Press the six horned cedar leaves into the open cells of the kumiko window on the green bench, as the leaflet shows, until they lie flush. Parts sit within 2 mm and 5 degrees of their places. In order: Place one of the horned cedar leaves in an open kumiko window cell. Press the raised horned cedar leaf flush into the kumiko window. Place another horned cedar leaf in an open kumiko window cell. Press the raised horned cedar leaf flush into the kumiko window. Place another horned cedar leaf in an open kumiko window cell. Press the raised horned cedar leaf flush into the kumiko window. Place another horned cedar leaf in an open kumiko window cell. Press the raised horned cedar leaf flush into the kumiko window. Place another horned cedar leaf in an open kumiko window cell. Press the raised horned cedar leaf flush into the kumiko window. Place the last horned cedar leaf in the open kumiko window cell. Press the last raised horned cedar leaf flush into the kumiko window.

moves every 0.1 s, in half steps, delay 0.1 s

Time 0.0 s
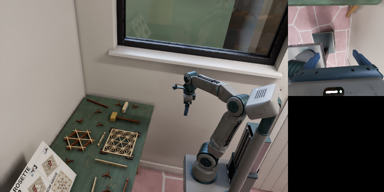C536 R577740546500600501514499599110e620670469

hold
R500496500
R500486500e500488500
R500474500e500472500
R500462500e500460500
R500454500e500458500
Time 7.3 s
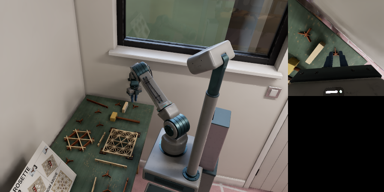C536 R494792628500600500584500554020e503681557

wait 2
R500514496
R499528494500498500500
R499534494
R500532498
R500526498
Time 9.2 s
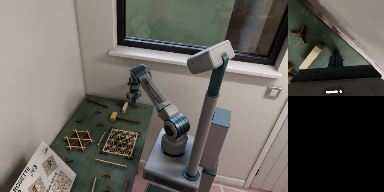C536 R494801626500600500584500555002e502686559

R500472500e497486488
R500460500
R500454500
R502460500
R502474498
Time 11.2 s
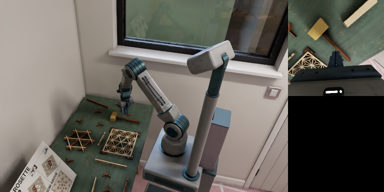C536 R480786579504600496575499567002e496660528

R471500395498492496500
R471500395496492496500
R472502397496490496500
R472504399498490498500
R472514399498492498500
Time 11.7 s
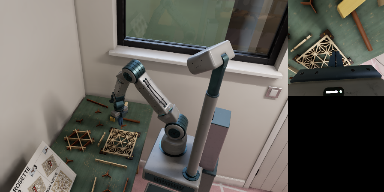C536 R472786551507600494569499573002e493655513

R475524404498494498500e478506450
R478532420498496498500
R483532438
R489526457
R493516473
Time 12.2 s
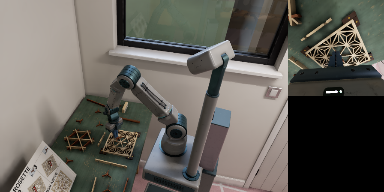C536 R466793529508599493566499575002e488657501

R496508486
hold
hold
hold
hold
hold
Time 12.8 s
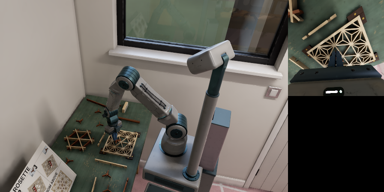C536 R465795527508599493566500575002e486658500

hold
R496504500
R494510501502498500500
R496512500
R498512500
R498512500500500498500
R498512500498500496500
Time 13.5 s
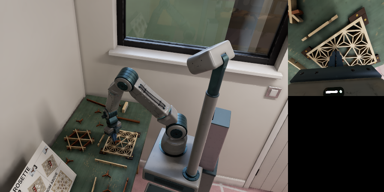C536 R464797527508599494565499576002e485660500

R494506503500500500500
R493502505502500504500
R496500504507500509500
R498502504512500513500
R498502504509502511500
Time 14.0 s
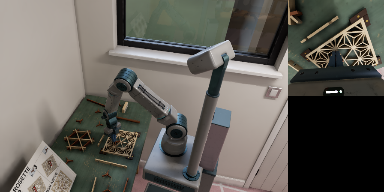C536 R463799527507600496565499576002e484661501

R498502502505504507500
R496502500502506504500
R496504500502506504500
R498504502504500504500
R498504502502496502500
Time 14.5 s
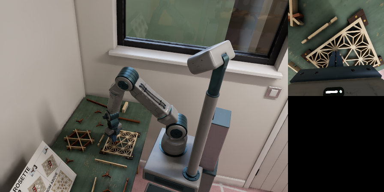C536 R463799527501600500568499574002e485659501

R498506502
R500508502
R500512500502500502500
R500516500
hold
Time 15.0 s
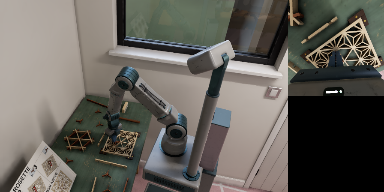C536 R463799527501600501567499574002e485659502

hold
hold
R500506500
R500500500500500500515
R500500500500500500507
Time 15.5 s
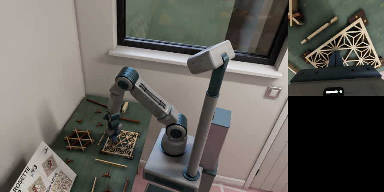C536 R463800527500600501567499574002e485659502

hold
hold
R500496500
R500488500
R502478500
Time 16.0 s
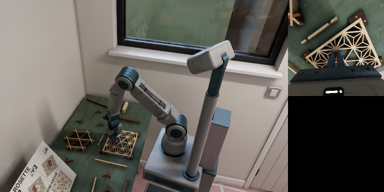C536 R463799527500600501567499574008e485659502

R509482493
R515492488500500500503
R516500486498500500503
R514506486498500500497
R511514491
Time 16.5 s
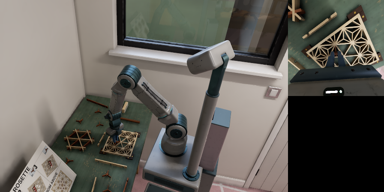C536 R466796525500600501567499574009e488656500

R504520496
R500522500
R500528502
R500534502
R498534502
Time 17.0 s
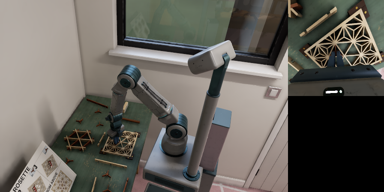C536 R467799524499600501567500574005e487657503

R498530502
hold
hold
R498508502
R498488500500498498503
R496460484500490498500
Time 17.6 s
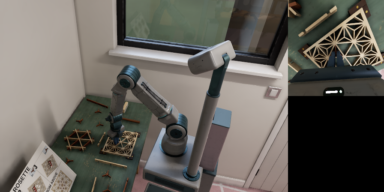C536 R467800524500600501567500574005e487658503

R496440464500478500504
R492446449500470500500
R489464443500464500503
R489476439500462500500
R490482437500462500504
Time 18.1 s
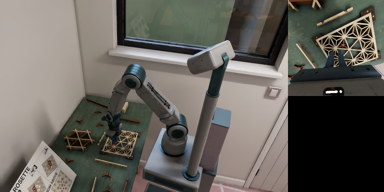C536 R465789515500600501550499587013e494650492

R490490437500462500500
R489496439500462500500e506498463
R489498439500462500500
R488498437500462500500
R489500439498462500500
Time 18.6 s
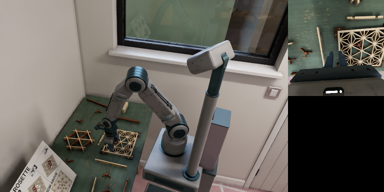C536 R462786498500600501516499599017e497648482

R489502439498462500506
R489504439500462500500
R490506437500462500496
R490510435500462500500
R488514435500464500500
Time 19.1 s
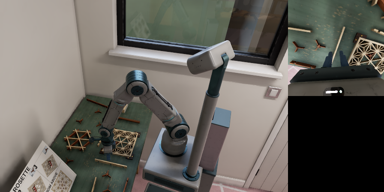C536 R459786481500600501481499598023e497649475

R486520433500476500500
R488526433498488500500
R492522449
R494516468
R496506484500500500500
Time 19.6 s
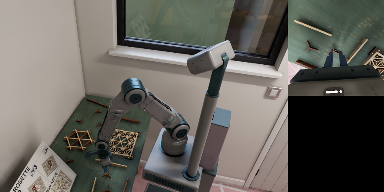C536 R455792464500600500462500593019e494654466

R499502494
hold
hold
hold
hold
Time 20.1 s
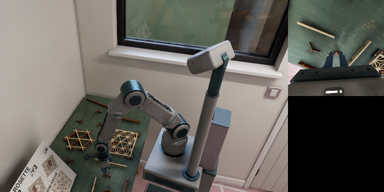C536 R455793462500600500462500593019e493655465

hold
R498514500
R496526500500502500500
R496530500
R498528500
R500524500
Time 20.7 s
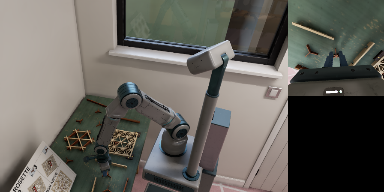C536 R454798462500600500463500593019e490658464

R500520500
R500510500
hold
hold
hold
R500500500500500500481
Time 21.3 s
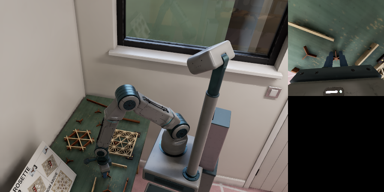C536 R454801462500600500463500593019e487660464

hold
hold
hold
R500498500
R500486500
R500472500
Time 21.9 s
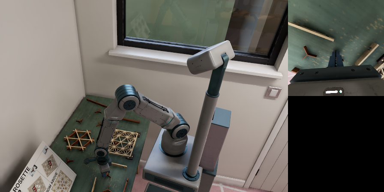C536 R454801462500600500463500593002e487660464

R500460502
R500454502
R500462500
R502474500
R500488500
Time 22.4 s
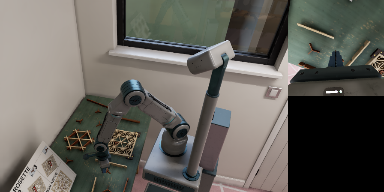C536 R454791462500600500463500593002e494654465

hold
hold
hold
R504496516
R508490537500502498500
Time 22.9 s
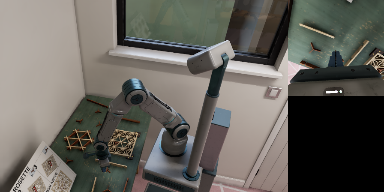C536 R454790462500600500463500593002e495653465

R515484563502502496500e508484529
R522484584503502494500e508484535
R525488596503502494500e505486546
R528494603503504494500e500490552
R527498606503504494500e496494553
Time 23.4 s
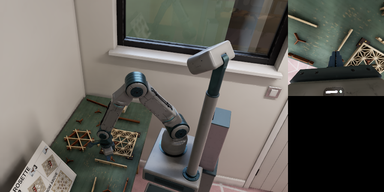C536 R460786482504600502465500594002e497649474

R527504606503504494500e492502551
R526518602503502494500e482512550
R525530596503502494500e472520552
R522536582e470524550
R516534565
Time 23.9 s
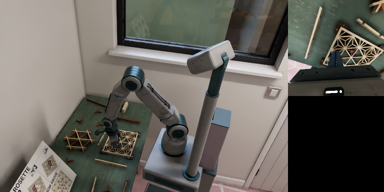C536 R467791509510599504468500595002e493651489

R511528543
R505518526
R503510512
hold
hold
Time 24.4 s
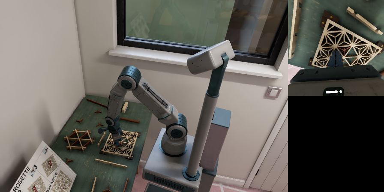C536 R469796518510599504468499595002e489655497

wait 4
R498502500
R496508502
R498512502
R498512500502500498500
R496506498500500500500
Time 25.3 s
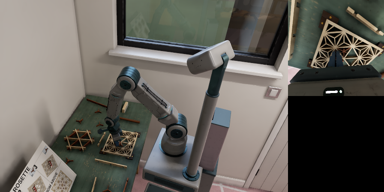C536 R469798518510599504468499595002e487656497

R492502497498500504500
R494500499495500511500
R494502501496500517500
R496502500496502515500
R496502500497506508500
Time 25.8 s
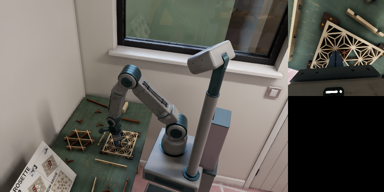C536 R468799517503600502468499595002e488656501

R496502498498506504500
R496502498500504504500
R496504500500500504500
R496504500498496504500
R496506500
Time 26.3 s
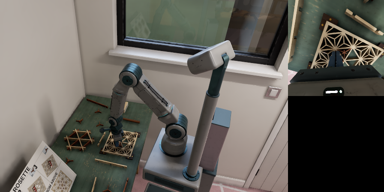C536 R468799517500600501470499595002e490656504

R498508500500500500500
R498512502
R498516502
hold
R498512502500500502500
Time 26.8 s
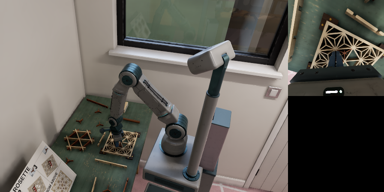C536 R468800517500600501469499595002e489656506

hold
hold
R500504502
R500500502500500502514
R500500502500500500507
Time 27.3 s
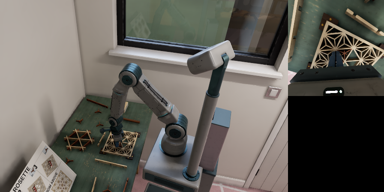C536 R468800517500600501469499595002e489656506

R500500500
hold
R500498500
R500486500
R502476500
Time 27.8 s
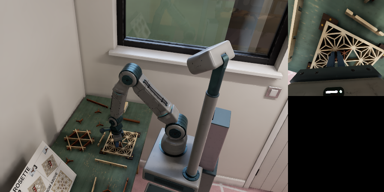C536 R468799518500600501469499595008e490656506

R508480503
R517492506500500500503
R521502508500500500503
R521506506500500500497
R513512505
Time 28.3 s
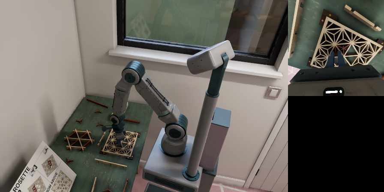C536 R472797519500600501469499595011e493653506

R504520504
R500524500
R500528500
R500532500
R498532500
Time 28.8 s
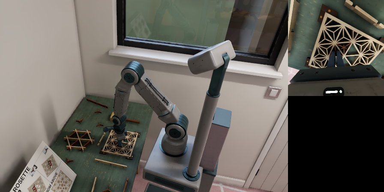C536 R473799519499600501469499595005e492655508

R498530500
hold
hold
R498508500
R496488498500500498503
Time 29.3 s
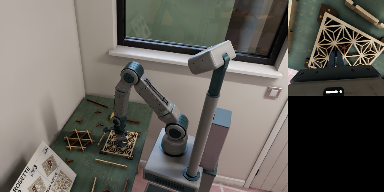C536 R473800519499600501469499595005e491656509

R479460490498492500500
R461436480498482504504
R440442471497472506500
R425460465495466507503
R419476461495464507500
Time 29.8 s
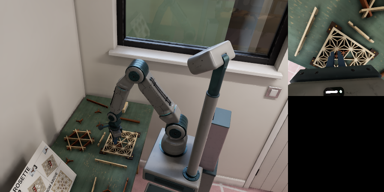C536 R463789514497600499455500589013e497649504

R419486461495464509504
R421494461495464509500
R421498461493464507503e472522505
R421500461493464507500
R421500459493464507500
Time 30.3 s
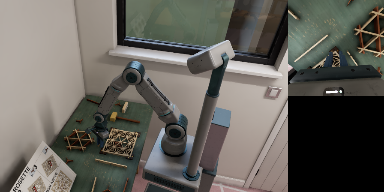C536 R441786504492599492428500569020e493652504

R421500461493466505500
R421500461493466505500
R416502458493468505500
R412502456493474505500
R408510455494484503500
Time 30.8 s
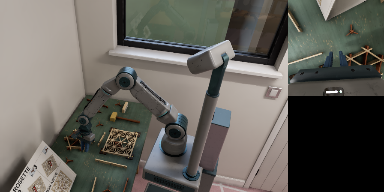C536 R419786493492598483410500544020e484661506

R408518455
R419524459
R436524467
R455520479
R472514487
